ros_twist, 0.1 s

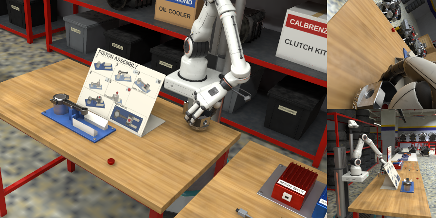R 409 260 51, -13 -33 -94, 94 -35 0, 97, tips 22 7 177, 34 125 178, 9 125 178, -14 61 79, -31 59 73. Camera 1856 952 1009, -73 -46 -50, -57 82 9

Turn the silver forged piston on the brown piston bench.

twist: {linear: {x: -0.009, y: 0.005, z: -0.044}, angular: {x: 0.00, y: -0.03, z: 0.58}}
gripper: {position: 0.082}
thumb: {thumb_x: 0.000, thumb_y: 0.000, thumb_z: 0.000}
index: {index_x: 0.000, index_y: 0.000, index_z: 0.000}
middle: {middle_x: 0.000, middle_y: 0.000, middle_z: 0.000}
ring: {ring_x: 0.000, ring_y: 0.000, ring_z: 0.000}
little: {little_x: 0.000, little_y: 0.000, little_z: 0.000}
